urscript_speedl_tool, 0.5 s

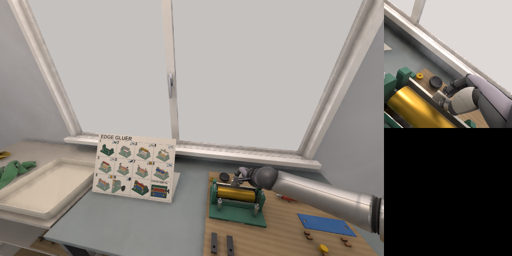R 202 476 420, -26 96 14, 16 -10 98, 3, tips 13 31 104, 20 47 106, 5 46 105, -8 36 47. Base. Head 9 26. Camera 1365, 0 43 90, 100 0 0

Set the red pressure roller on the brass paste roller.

speedl(in_tool([0.000, 0.001, 0.000, 0.00, 0.00, 0.00]), a=5)
rq_move(194)
set_thumb([0.000, -0.017, 0.001])
set_index([0.000, 0.018, 0.001])
set_middle([0.000, 0.018, 0.001])
set_ring([0.000, -0.005, 0.011])
set_base([0.000, 0.000, 0.000])
set_head([0.00, 0.00])
